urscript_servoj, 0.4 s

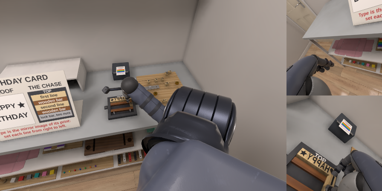R joints -7 22 19 120 1 -90 40, 412 -456 75, 0 0 -100, 64 -77 0, 11, tips 15 29 124, 15 64 125, 7 45 62, -10 42 56, -22 42 51. L joints 57 46 -70 95 38 -62 54, 611 228 99, 0 0 -100, -100 0 0, 96, tips 15 12 123, 21 -106 124, 4 -106 125, -13 -107 122, -28 -104 102. Torso joints 794. Base. Head -60 48. Camera 89 -68 654, 33 -58 -75, -87 -50 0
servoj([-0.1251, 0.3912, 0.3231, 2.0970, 0.0174, -1.5659, 0.6919]) # right
rq_move(226) # right
set_thumb([0.015, 0.029, 0.124]) # right
set_index([0.015, 0.064, 0.125]) # right
set_middle([0.007, 0.045, 0.062]) # right
set_ring([-0.010, 0.042, 0.056]) # right
set_little([-0.022, 0.042, 0.051]) # right
servoj([0.9967, 0.8065, -1.2293, 1.6592, 0.6713, -1.0892, 0.9363]) # left
rq_move(0) # left
set_thumb([0.015, 0.012, 0.123]) # left
set_index([0.021, -0.106, 0.124]) # left
set_middle([0.004, -0.106, 0.125]) # left
set_ring([-0.013, -0.107, 0.122]) # left
set_little([-0.028, -0.104, 0.102]) # left
set_torso([0.794])
set_base([0.000, 0.000, 0.0000])
set_head([-1.0527, 0.8422])

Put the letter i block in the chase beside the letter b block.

servoj([-0.1402, 0.3757, 0.3093, 2.0870, 0.0064, -1.5379, 0.6960]) # right
rq_move(255) # right
set_thumb([0.016, 0.040, 0.121]) # right
set_index([0.017, 0.053, 0.122]) # right
set_middle([0.007, 0.045, 0.063]) # right
set_ring([-0.011, 0.042, 0.057]) # right
set_base([0.000, 0.000, -0.0001])
set_head([-1.0515, 0.8423])
